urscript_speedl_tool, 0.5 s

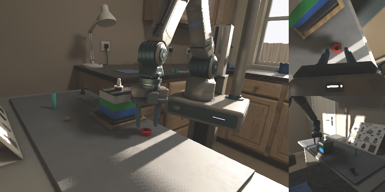R 25 241 558, 0 100 0, 97 0 23, 49. Camera 295, 2 26 97, 100 -7 0

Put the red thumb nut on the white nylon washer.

speedl(in_tool([0.000, -0.001, 0.041, 0.00, 0.00, 0.00]), a=5)
rq_move(141)
